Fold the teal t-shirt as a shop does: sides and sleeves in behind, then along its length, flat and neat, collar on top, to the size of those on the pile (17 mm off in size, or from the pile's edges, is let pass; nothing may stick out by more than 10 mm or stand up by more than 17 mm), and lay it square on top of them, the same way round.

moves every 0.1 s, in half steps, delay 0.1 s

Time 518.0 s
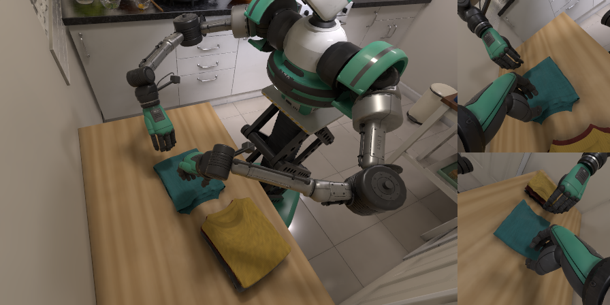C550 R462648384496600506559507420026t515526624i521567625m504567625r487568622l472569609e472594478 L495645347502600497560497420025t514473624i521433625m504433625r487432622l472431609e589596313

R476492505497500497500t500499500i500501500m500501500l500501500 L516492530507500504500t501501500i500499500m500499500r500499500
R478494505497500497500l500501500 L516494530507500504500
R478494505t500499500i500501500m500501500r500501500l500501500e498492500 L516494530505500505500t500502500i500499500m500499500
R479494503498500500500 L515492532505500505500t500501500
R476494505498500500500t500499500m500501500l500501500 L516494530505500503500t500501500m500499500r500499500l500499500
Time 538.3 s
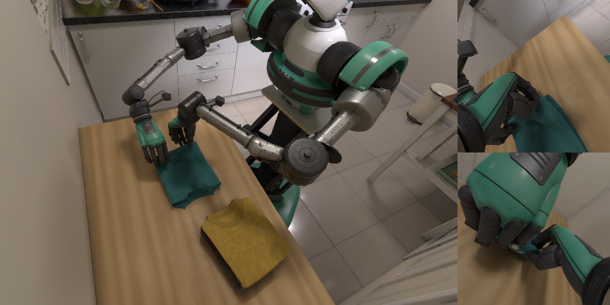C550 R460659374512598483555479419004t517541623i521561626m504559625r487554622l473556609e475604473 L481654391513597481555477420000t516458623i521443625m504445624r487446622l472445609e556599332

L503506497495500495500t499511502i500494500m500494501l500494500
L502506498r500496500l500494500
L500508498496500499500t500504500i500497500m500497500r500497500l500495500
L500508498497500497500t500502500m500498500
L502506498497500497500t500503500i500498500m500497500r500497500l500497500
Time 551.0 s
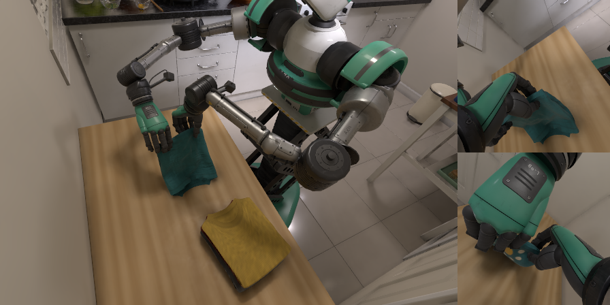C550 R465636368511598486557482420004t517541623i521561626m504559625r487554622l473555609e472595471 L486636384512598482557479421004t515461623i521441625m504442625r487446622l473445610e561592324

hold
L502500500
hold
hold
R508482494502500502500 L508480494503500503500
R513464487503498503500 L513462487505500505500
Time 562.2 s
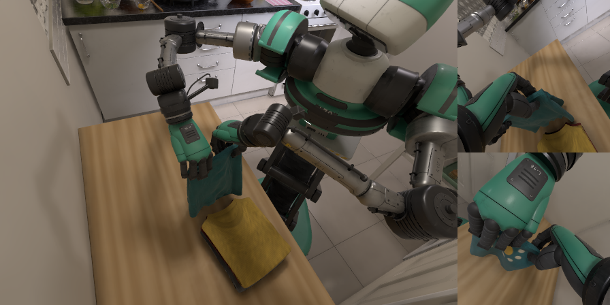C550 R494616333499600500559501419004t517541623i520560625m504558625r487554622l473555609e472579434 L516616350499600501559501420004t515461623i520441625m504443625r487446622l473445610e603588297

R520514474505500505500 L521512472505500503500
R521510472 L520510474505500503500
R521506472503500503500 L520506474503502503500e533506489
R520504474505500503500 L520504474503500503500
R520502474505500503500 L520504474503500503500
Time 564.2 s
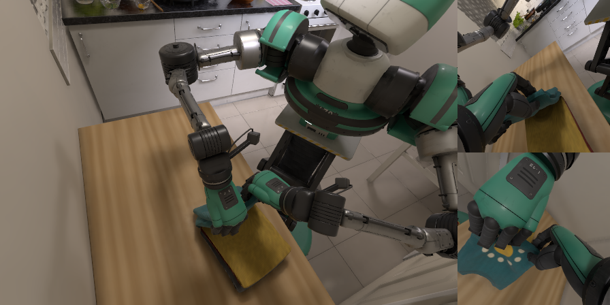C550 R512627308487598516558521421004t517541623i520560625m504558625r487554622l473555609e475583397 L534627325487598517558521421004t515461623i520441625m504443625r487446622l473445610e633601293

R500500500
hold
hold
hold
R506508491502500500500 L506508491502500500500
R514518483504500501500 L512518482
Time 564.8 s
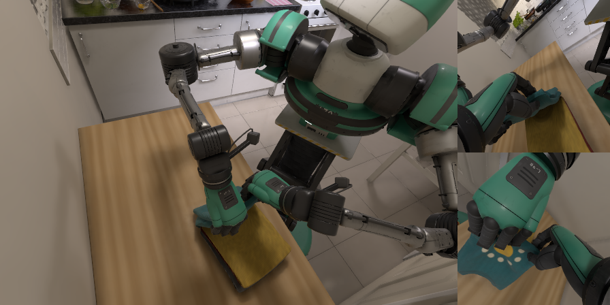C550 R512627308487598516558521421004t517541623i520560625m504558625r487554622l473555609e475583397 L534627325488598517558521421004t515461623i520441625m504442625r487446622l473445610e633601293

R517524477 L517522477503500503500
R518522475502500502500 L517522477
R515520477503500503500 L517522477502500502500e520502500
R515520479e515502471 L517522479502500500500
R515522479502500502500e514500474 L515520479504500501500
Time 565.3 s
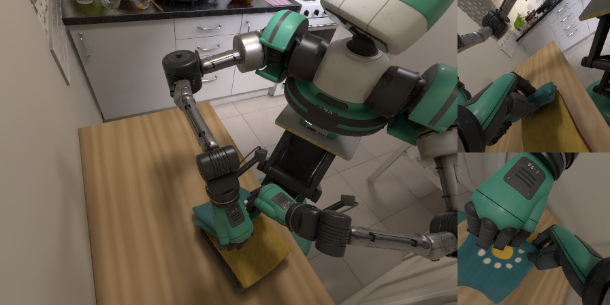C550 R516633302486597520558524422004t517541623i520560625m504558625r487554622l473555609e479585390 L538633319486597519557524422004t515461623i520441625m504443625r487446622l473445610e638603294

R515522479502500502500 L515520479503500503500
R517522479503500503500 L517522479
R517522479 L517522479502500502500
R517520481502500502500 L515520481503500503500
R515520481502500502500 L515520481
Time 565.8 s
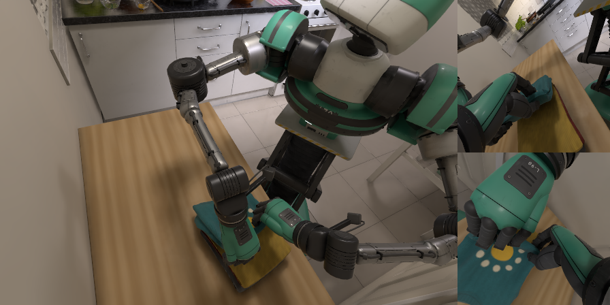C550 R520639297484596522557527423004t517541623i520560625m504558625r487554622l473555609e483586383 L542639313484596522557527422004t515461623i520441625m504442625r487446622l473445610e643605295

R515520481502500502500 L515520481502500500500
R515522481502500502500 L515522481504500501500
R515522481502500502500 L515522479503500503500
R514518483502500500500 L515518481
R510510490502500500500 L510512490
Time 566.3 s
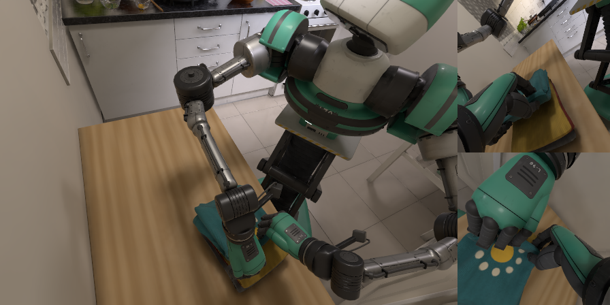C550 R524645291482595524557530423004t517541623i520560625m504558625r487554622l473555609e488588377 L545645308482595525556530423004t515460623i520441625m504442625r487446622l473445610e645607296

L507504497500500500500
R504498499
hold
hold
hold
hold
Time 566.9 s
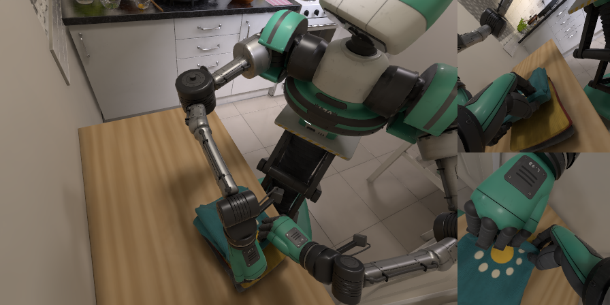C550 R525646290482595525557531423004t517541623i520560625m504558625r487554622l473555609e490588375 L546646307482595525556531423004t515460623i520441625m504442625r487446622l473445610e646607297

R504496501
R506496501
hold
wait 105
R507504495 L510504494
R513508489 L515510489
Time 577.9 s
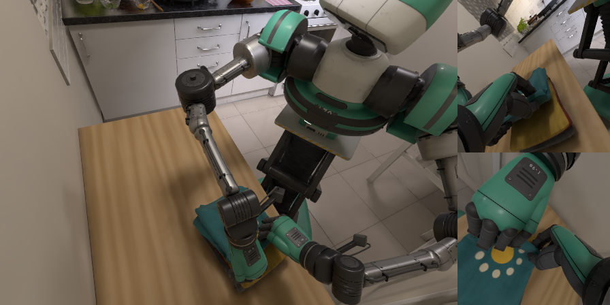C550 R525646290482595525557531423004t517541623i520560625m504558625r487554622l473555609e490588375 L546646307482595525556531423004t515460623i520441625m504442625r487446622l473445610e646607297

R515510487 L520514486
R517508487 L521512486
R517508489500502502500 L521510486
R519506490 L521510486
R519506490 L521510488
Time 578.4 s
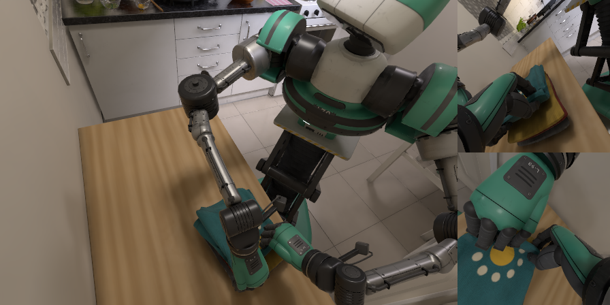C550 R526649287482595525556531423004t517541623i520560625m504558625r487554622l473555609e493590372 L548649304482595525556530423004t515461623i520441625m504442625r487446622l473445610e647608297

R519506490 L521510488
R518506492 L523510489
R518506492 L523508489
R516506491 L523508489
R518506492 L523510487
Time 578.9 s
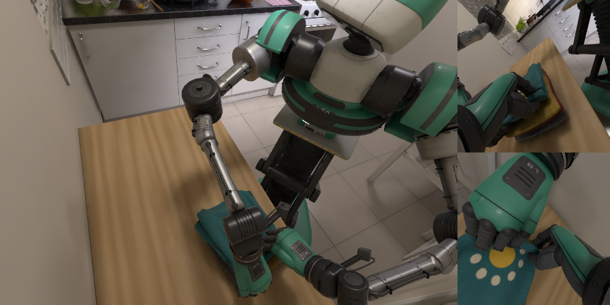C550 R528651285482595525556531423004t517541623i520561626m504559626r487554622l473555609e496591369 L550651302482595525556530423004t515461623i520441625m504442625r487446622l473445610e648608297

R518508492 L521512486
R518510494 L521512488
R515510495
hold
L518508494
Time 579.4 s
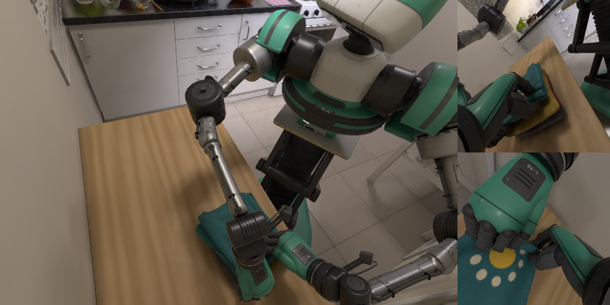C550 R530652283482595525556530423005t516540623i520560625m504559626r487554622l473555609e498591368 L551652300482595525556531423004t515461623i520441625m504442625r487446622l473445610e648608298

hold
hold
Le503514507
Le498532516
R513498497 L512498494500500502500
L512498494
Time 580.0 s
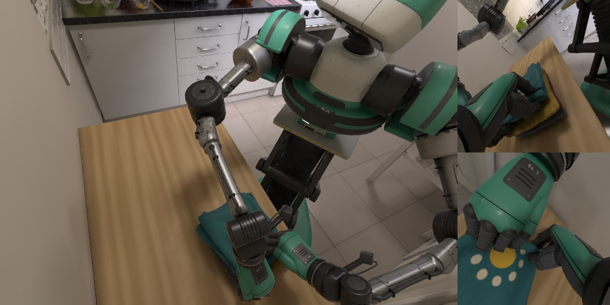C550 R530652283482595525556530423005t516540623i520560625m504559626r487554622l473555609e498591368 L551652300482595525556531423004t515461623i520441625m504442625r487446622l473445610e649609298

hold
hold
R509502496
L507498497
L502496500
L498496502
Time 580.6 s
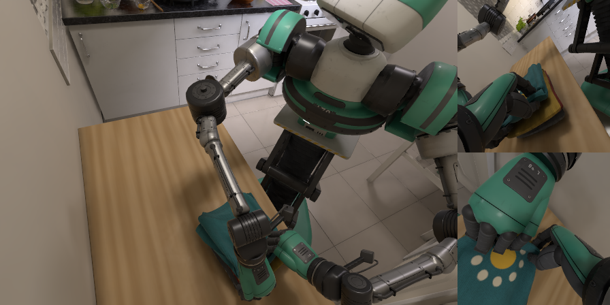C550 R530651283482595525556530423004t516540623i520560625m504559626r487554622l473555609e498591367 L550651301481595524556530423004t515461623i520441625m504442625r487446622l473445610e648608298

L494498501
hold
hold
hold
hold
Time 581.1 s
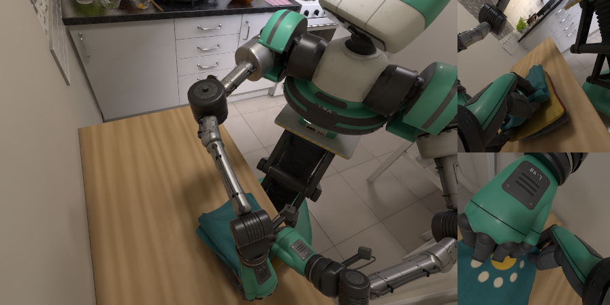C550 R531651283482595525556531423004t516540623i520560625m504559625r487554622l473555609e498591367 L549650302481595524556530423004t515460623i520441625m504442625r487446622l473445610e647609298

hold
hold
L503502495497500497500
L503500497493500494500
L505500497488500491500
L507500497486498489500
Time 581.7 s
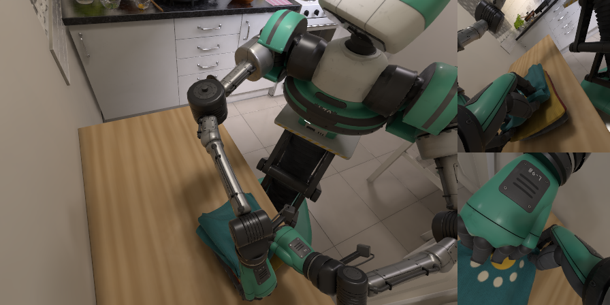C550 R531651283482595525556531423004t516540623i520560625m504559625r487554622l473555609e498591368 L549650302484597521556526422004t515460623i520441625m504442625r487446622l473445610e646608297

L504498499484498488500
L504500501484500488500
L504500501486500489500
L502498502486500489500
R500504500 L499498504486500489500
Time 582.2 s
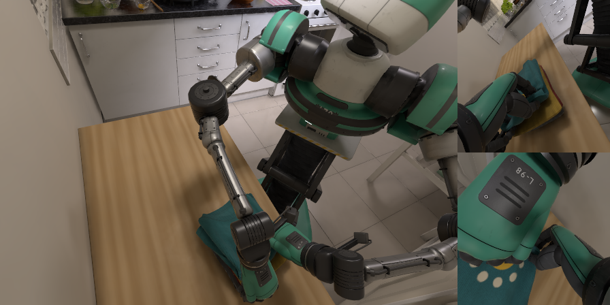C550 R531651283482595525556531423004t516540623i520560625m504559625r487554622l473555609e498591367 L550650301494600507559509420004t515461623i520441625m504442625r487446622l473445610e645605295

L500498502490500492500
L502500502495500495500
hold
hold
hold
hold
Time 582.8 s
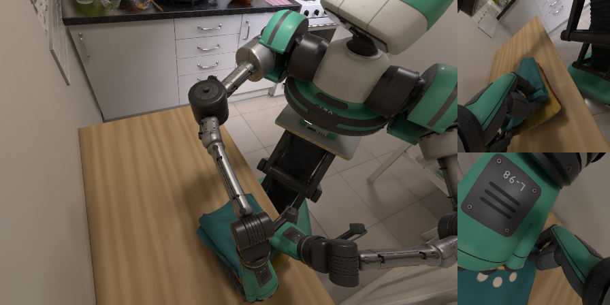C550 R531651283482595525556531423004t516540623i520560625m504559625r487554622l473555609e498591367 L550649302500600501559501419004t515461623i520441625m504442625r487446622l473445610e644603294

hold
L500502498
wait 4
R500502502498500498500 L505502497498500500500
R500502502495500497500 L507502495497500497500
R500502502493500494500 L508502494
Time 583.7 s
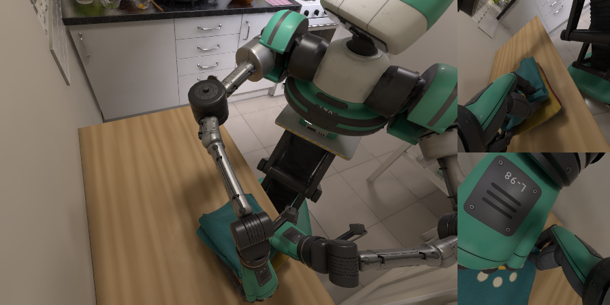C550 R531651283482595525556530423004t516540623i520560625m504559625r487554622l473555609e498591368 L551650301500600500559500419004t515461623i520441625m504442625r487446622l473445610e644603294

R500500502493500494500 L508502492497498497500
R498500502493500494500 L508504492497498497500
R500500500493500494500 L506504493497500497500
R500500500497500497500 L505502495
R500502500
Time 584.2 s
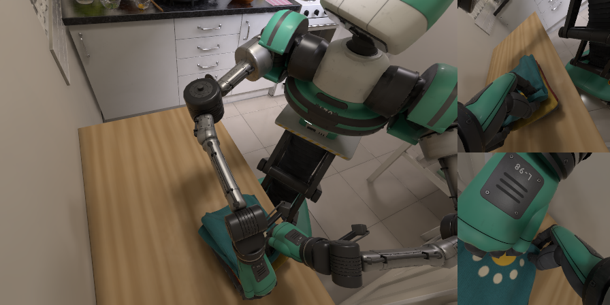C550 R531651283487597519557523421004t516541623i520560625m504559625r487554622l473555609e495593371 L552650300502600497559497420004t515461623i520441625m504443625r487446622l473445610e645603294

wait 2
L500502500
Rm500493497
R500500498497498497500t500512496i500490497m500495498r500501500l500502500 L500502498498500500500t501487496i500508498m500504499r500499500l500498500
R503500497495498497500t499501500i501496499m500499499r500505500l500506500 L503502497496500499500t500498499i500502499m500499500r500495500l500494500
R503500497495500495500t499491501i501503500m500504500r500507499 L503500495497500497500t500508501i500496501m500494501r501493499
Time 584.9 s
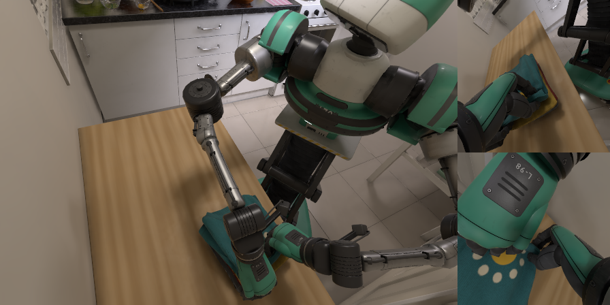C550 R531651282488598517558521421005t516540623i520561626m504559625r487555622l473556609e494593371 L553650299502600496559496419005t515461624i521441625m504442625r487445622l473444609e645602294

R503498497493500494500i501500500m500502500l500506500 L503500495497500497500t500506501i500498501m500497501l500494500
R503498497493500494500t499487501i500506500m500507500r500508500l500507500 L503500495497500497500t500510500i501493500m500492500r500492500l500493500
R503498497495500497500t499492501i500502500m500502500r500504500l500505500 L503500497497500497500t500504500i501497500m500496500r500497500l500496500
R503498497495500497500t499488501i500506500m500506500r500507500l500508500 L503500497495500497500t500507500i500491500m501491500r500493500l500492500
R503498497493500494500t499493500i500502500m500502500r500503500l500503500 L503500497495500497500t500502500i500494500m501494500r500497500l500496500
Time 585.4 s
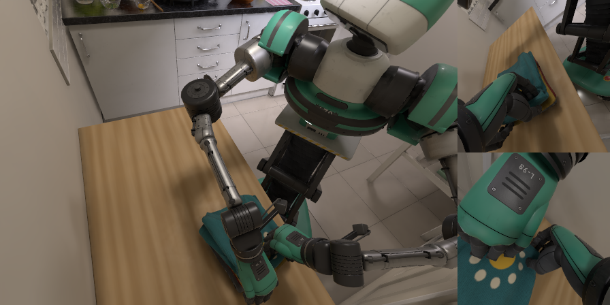C550 R532651281491599512559515421023t515527624i521565626m504565625r487565621l473566609e493594373 L554650298505600493559491420022t515472624i521435625m504435625r488436621l473434610e645602294

R503498497493500494500t500490500i500506500m500506500r500506500l500506500 L503498497497500497500t500506500i500490500m500491500r500493500l500493500
R501498496495500497500 L503498497497500497500t500504500i500492500m500493500
R500498498 L502500498m500494500
hold
Rt500500499 Lm500499500
Rt500502500 Li500499500m500500501
